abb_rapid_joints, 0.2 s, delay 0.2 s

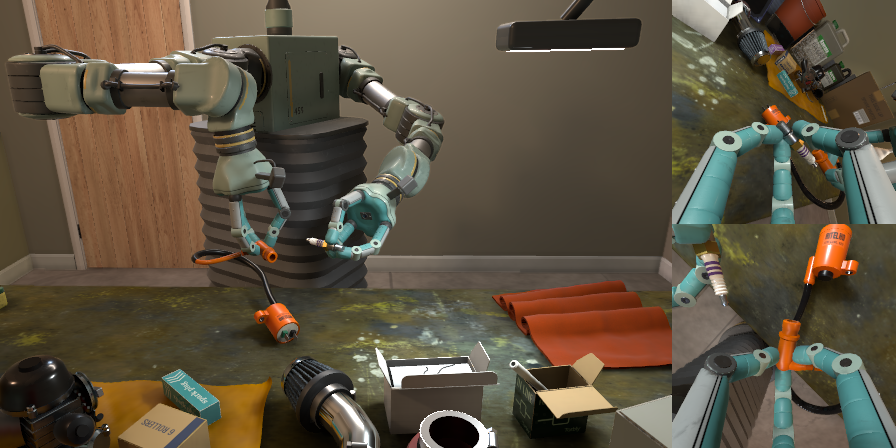R joints 79 94 -81 124 -118 95 -45, 330 -450 961, 11 10 -99, -68 -71 -15, 14, tips 0 -13 144, 14 10 145, -13 6 144. L joints 68 -18 -91 58 -70 20 -61, 450 -412 963, 1 -95 -30, -13 -30 95, 7, tips 0 18 146, 8 -5 143, -5 -5 144. Torso joints 378. Camera 846 -996 1240, -53 78 -32, 83 55 -2
T_ROB_R: MoveAbsJ [78.7,94.0,-80.5,124.1,-117.5,95.5,-45.1], vmax, fine, tool0;
T_ROB_R: g_MoveTo 13.6;
T_ROB_R: Set_thumb [0.0,-13.2,144.3];
T_ROB_R: Set_index [14.0,9.6,145.0];
T_ROB_R: Set_middle [-12.8,6.3,144.1];
T_ROB_L: MoveAbsJ [68.1,-17.5,-90.6,58.1,-70.1,19.7,-61.0], vmax, fine, tool0;
T_ROB_L: g_MoveTo 7.4;
T_ROB_L: Set_thumb [0.0,18.3,145.6];
T_ROB_L: Set_index [7.9,-5.1,142.8];
T_ROB_L: Set_middle [-5.1,-5.5,143.7];
Set_torso [378.3];

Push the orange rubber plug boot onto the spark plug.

T_ROB_R: MoveAbsJ [82.1,94.4,-81.4,126.5,-112.6,94.3,-59.8], vmax, fine, tool0;
T_ROB_R: g_MoveTo 10.3;
T_ROB_R: Set_thumb [0.0,7.5,131.5];
T_ROB_R: Set_index [-13.9,-9.6,123.0];
T_ROB_R: Set_middle [14.1,-5.6,124.2];
T_ROB_L: MoveAbsJ [70.0,-18.4,-92.9,58.5,-70.3,20.7,-58.0], vmax, fine, tool0;
T_ROB_L: g_MoveTo 0.0;
T_ROB_L: Set_thumb [-1.0,-6.5,130.7];
T_ROB_L: Set_index [4.7,4.0,139.6];
T_ROB_L: Set_middle [5.9,14.6,130.7];
Set_torso [376.2];
